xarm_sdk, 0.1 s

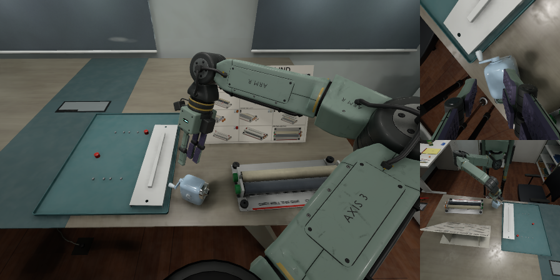R 608 76 911, -28 24 -93, 70 -61 -37, 32. Base. Head 2 45. Camera 237 3 1347, 71 2 -70, 3 -100 0
arm.set_servo_cartesian([608.5, 76.1, 911.2, -158.4, 0.2, 49.0])
arm.set_gripper_position(229)
base.move(0.0, 0.0, 0.0)
head.move(1.8, 44.7)

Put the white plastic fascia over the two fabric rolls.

arm.set_servo_cartesian([608.9, 75.7, 910.9, -158.3, 0.1, 48.9])
base.move(-9.7, 1.5, 1.8)
head.move(1.9, 44.8)
